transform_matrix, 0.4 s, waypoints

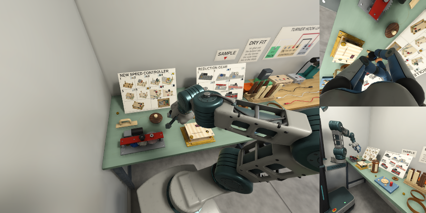R 352 -105 211, 41 -14 -90, 85 -30 44, 0, tips 0 29 121, 20 0 160, 0 30 158, -19 0 160. Base. Camera 16 133 698, 65 -26 -72, -37 -93 0
matrix: 0.335 0.847 0.412 0.352 0.942 -0.303 -0.143 -0.105 0.004 0.437 -0.900 0.211; gripper: 0.000; thumb: 0.000 0.029 0.121; index: 0.020 0.000 0.160; middle: 0.000 0.030 0.158; ring: -0.019 0.000 0.160
base: 0.000 0.000 0.000

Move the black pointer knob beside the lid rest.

matrix: 0.337 0.848 0.409 0.352 0.941 -0.302 -0.150 -0.104 -0.003 0.436 -0.900 0.277; gripper: 0.001; index: 0.017 0.000 0.159; ring: -0.016 0.000 0.158
